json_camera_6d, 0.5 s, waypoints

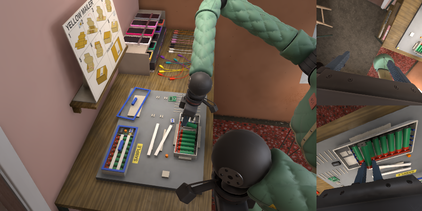R 111 66 1095, -19 69 69, -26 65 -72, 17. L 130 235 542, 2 74 67, 4 -67 74, 110. Camera 865, -2 -74 -67
{"right": {"position": [0.111, 0.066, 1.095], "rotation": [0.946, 0.319, -0.057, -0.261, 0.645, -0.718], "gripper": 0.017}, "left": {"position": [0.130, 0.235, 0.542], "rotation": [-0.999, -0.014, 0.041, 0.039, -0.668, 0.743], "gripper": 0.110}}

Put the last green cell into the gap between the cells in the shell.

{"right": {"position": [0.113, 0.065, 1.105], "rotation": [0.962, 0.273, 0.010, -0.178, 0.655, -0.734], "gripper": 0.015}, "left": {"position": [0.129, 0.237, 0.542], "rotation": [-0.999, -0.014, 0.042, 0.040, -0.668, 0.743], "gripper": 0.110}}
